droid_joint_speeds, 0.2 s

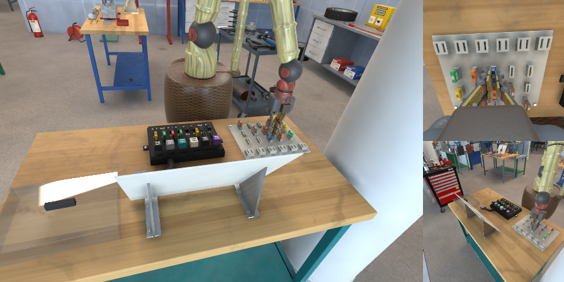R joints -36 11 38 103 -1 27 30, 412 281 39, 1 0 -100, 13 -99 0, 8. Torso joints 268. Camera 1174 -133 606, -77 16 -61, 13 99 9

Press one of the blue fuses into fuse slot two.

[0.00, 0.00, 0.00, 0.00, 0.00, 0.00, 0.00, 1.00, 0.000]
